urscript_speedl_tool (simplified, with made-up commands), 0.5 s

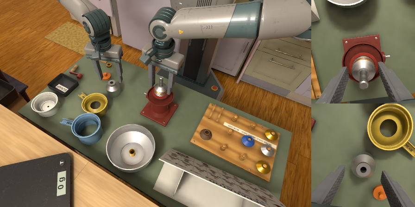R -184 624 577, 0 100 0, -99 0 17, 76. L 29 564 479, 0 100 0, -87 0 49, 63. Base. Camera 716, 1 82 58, 100 -2 0

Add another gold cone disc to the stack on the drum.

right: speedl(in_tool([0.000, 0.000, 0.000, 0.00, 0.00, 0.00]), a=5)
right: rq_move(103)
left: speedl(in_tool([0.004, -0.043, -0.133, 0.00, 0.00, 0.00]), a=5)
left: rq_move(130)
set_base([0.000, 0.000, 0.000])
